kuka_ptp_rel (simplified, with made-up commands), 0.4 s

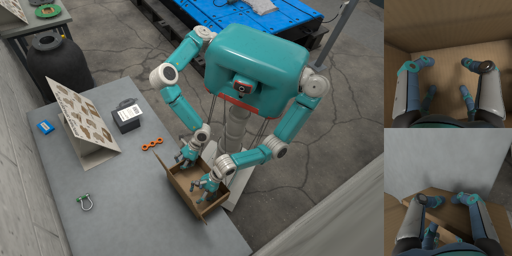R joints 93 21 -113 93 60 -65 -7, 486 -92 893, 47 -20 -86, -31 88 -37, 11, tips 0 -16 120, 17 0 120, 0 8 115, -8 0 117. L joints 35 0 -21 78 14 -78 137, 558 51 881, 43 -25 -87, 17 -92 35, 72, tips 0 41 123, 42 0 123, 0 -44 123, -44 0 123. Torso joints 526. Base. Camera 965 198 1953, -53 -28 -80, -52 85 5

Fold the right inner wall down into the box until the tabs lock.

R: PTP_REL {A1 0.08, A2 0.65, A3 -0.17, A4 1.15, A5 -0.53, A6 -0.12, A7 0.65}
R: GRIP(0.0)
R: SET_thumb({thumb_x 0.0, thumb_y -2.1, thumb_z 2.8})
R: SET_index({index_x 3.1, index_y 0.0, index_z 3.9})
R: SET_middle({middle_x 0.0, middle_y 2.2, middle_z 3.0})
R: SET_ring({ring_x -1.8, ring_y 0.0, ring_z 2.9})
L: PTP_REL {A1 2.95, A2 -1.03, A3 1.23, A4 3.58, A5 -0.87, A6 -5.91, A7 1.79}
L: GRIP(56.6)
L: SET_thumb({thumb_x 0.0, thumb_y -4.8, thumb_z -0.1})
L: SET_index({index_x -4.3, index_y 0.0, index_z -0.7})
L: SET_middle({middle_x 0.0, middle_y 6.8, middle_z -0.9})
L: SET_ring({ring_x 5.7, ring_y 0.0, ring_z -0.9})
